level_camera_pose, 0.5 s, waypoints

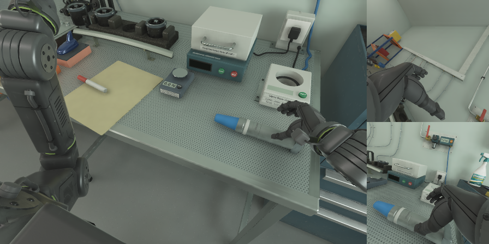R 233 375 315, -35 82 45, 39 -31 87, 62, tips 13 2 104, 18 77 105, 3 77 105, -10 77 102, -24 78 90. L -199 88 447, 60 -14 79, 77 38 -52, 81, tips 13 10 103, 18 -89 104, 3 -89 105, -11 -90 102, -24 -88 86. Camera 459, 0 76 65, 100 0 0
R558594329465582545539469587062t500500500i500500500m500500500r500500500l500500500 L450522362560486579577538448081t500500500i500500500m500500500r500500500l500500500

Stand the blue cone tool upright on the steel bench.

R556608332465582545539469587062t499500500l500501500
